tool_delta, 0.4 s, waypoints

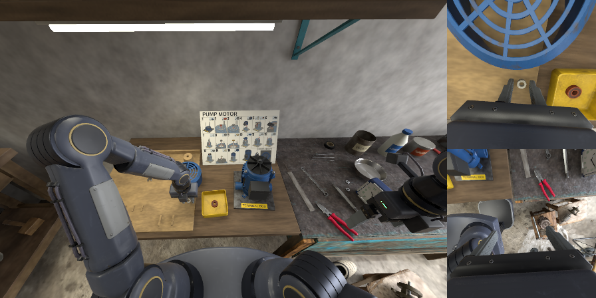R 373 404 133, 0 100 0, 100 0 3, 104. L -166 692 325, 0 100 0, 100 0 3, 33. Base. Camera 1576, 0 73 69, 100 0 0

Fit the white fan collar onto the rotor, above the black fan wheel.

R500500500 L500501501500500500495 B500500500
